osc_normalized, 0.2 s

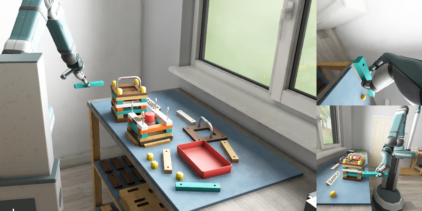R 629 -211 146, 15 -52 -84, 96 28 0, 12, tips 14 28 124, 15 65 125, 7 45 63. Base. Camera -1044 -277 714, 91 -17 -38, -17 -98 3

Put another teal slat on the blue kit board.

[0.000, 0.002, -0.001, 0.000, 0.000, 0.000, 1.00, 0.000, 0.000, 0.000, 0.000, 0.000, 0.000, 0.000, 0.000, 0.000, 0.215, -0.005, -0.084]
